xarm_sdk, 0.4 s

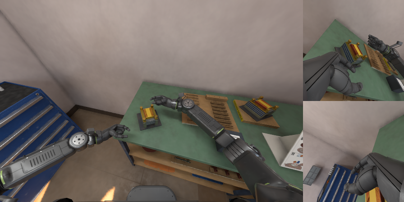R 554 -7 1031, -28 96 8, 92 29 -27, 16, tips 13 19 105, 13 60 105, 5 36 63, -8 34 56, -18 33 50. L 377 128 976, -16 -96 -21, -95 9 29, 16, tips 13 -19 104, 13 -60 105, 5 -36 63, -8 -34 56, -18 -33 50. Base. Head 0 46. Camera 134 1 1464, 70 0 -72, 0 -100 0
right.set_servo_cartesian([553.6, -6.6, 1030.9, -74.0, -73.8, 1.0])
right.set_gripper_position(171)
right.move_thumb(12.8, 19.2, 105.0)
right.move_index(12.8, 59.6, 105.2)
right.move_middle(5.3, 36.4, 62.9)
right.move_ring(-8.4, 33.6, 55.8)
right.move_little(-18.1, 33.1, 50.3)
left.set_servo_cartesian([377.4, 127.6, 976.0, 126.7, -69.2, -44.3])
left.set_gripper_position(171)
left.move_thumb(12.7, -19.3, 104.2)
left.move_index(12.8, -59.9, 105.1)
left.move_middle(5.3, -36.4, 62.6)
left.move_ring(-8.4, -34.0, 55.5)
left.move_little(-18.3, -33.1, 50.5)
base.move(0.0, 0.0, 0.0)
head.move(0.0, 45.8)

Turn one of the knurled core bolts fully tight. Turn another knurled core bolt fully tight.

right.set_servo_cartesian([568.6, -12.8, 1012.4, -149.1, -77.9, 83.5])
right.move_thumb(12.9, 19.2, 105.0)
right.move_index(12.8, 60.0, 104.9)
right.move_middle(4.4, 36.5, 62.6)
right.move_ring(-8.5, 33.6, 56.1)
right.move_little(-17.9, 33.1, 50.4)
left.set_servo_cartesian([371.2, 146.2, 960.0, 174.7, -64.3, -95.6])
left.move_thumb(12.8, -19.1, 104.2)
left.move_index(12.7, -60.0, 105.0)
left.move_middle(5.3, -36.4, 62.7)
left.move_ring(-8.5, -34.0, 55.6)
left.move_little(-18.1, -33.1, 50.6)
base.move(0.0, 0.1, 0.0)
head.move(0.1, 45.8)
